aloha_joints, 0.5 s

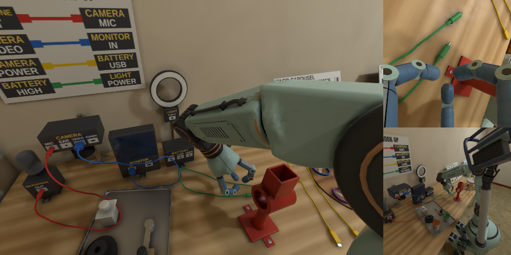R joints -11 0 108 -30 85 -159, 353 -59 68, -28 -53 -80, -96 7 28, 20, tips 0 -18 132, 16 9 132, -16 9 133. Torso joints 25. Base. Camera 106 182 487, 78 -26 -56, -32 -95 0
[-0.196, 0.004, 1.877, -0.532, 1.477, -2.783, 0.14, 0.000, -0.018, 0.132, 0.016, 0.009, 0.132, -0.016, 0.009, 0.133, 0.025, 0.000, 0.000, 0.000]

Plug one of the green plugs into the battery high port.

[-0.181, 0.007, 1.934, -0.561, 1.416, -2.811, 0.14, 0.000, -0.018, 0.132, 0.015, 0.008, 0.132, -0.016, 0.009, 0.133, 0.025, 0.000, 0.000, 0.000]
